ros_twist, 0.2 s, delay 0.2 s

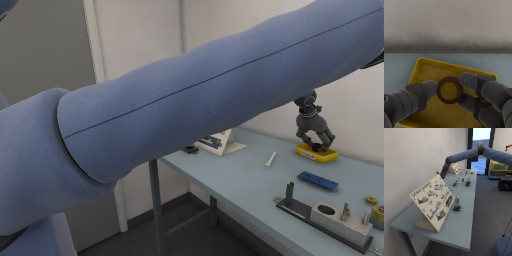R 1081 -316 54, 54 -8 -84, -15 -99 0, 26, tips 0 -25 176, 15 24 178, -15 25 178. Base. Camera 141 -574 389, 63 72 -28, 74 -67 -3

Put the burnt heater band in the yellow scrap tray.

twist: {linear: {x: 0.000, y: 0.004, z: -0.030}, angular: {x: 0.00, y: 0.00, z: 0.00}}
gripper: {position: 0.011}
thumb: {thumb_x: 0.000, thumb_y: -0.003, thumb_z: 0.005}
index: {index_x: 0.000, index_y: 0.005, index_z: 0.000}
middle: {middle_x: 0.000, middle_y: 0.009, middle_z: 0.004}
cmd_vel: {linear: {x: 0.000, y: 0.000}, angular: {z: 0.00}}
